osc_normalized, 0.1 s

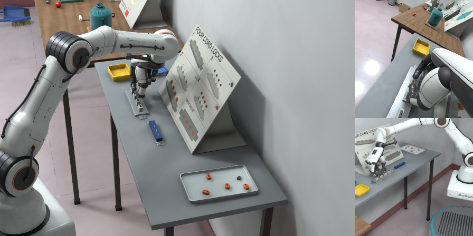R 642 300 27, -20 4 -98, 30 95 -2, 5, tips 24 47 155, 25 86 157, 9 61 101, -14 58 90, -31 56 81. Base. Camera -268 -1226 1077, 49 68 -55, 82 -58 1

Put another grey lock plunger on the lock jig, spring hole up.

[0.000, 0.000, 0.024, 0.000, 0.000, 0.000, 0.92, 0.000, 0.000, 0.000, 0.000, 0.000, 0.000, 0.000, 0.005, 0.011, 0.001, -0.008, 0.007, 0.004, 0.000, 0.013, 0.000, 0.000, 0.000]
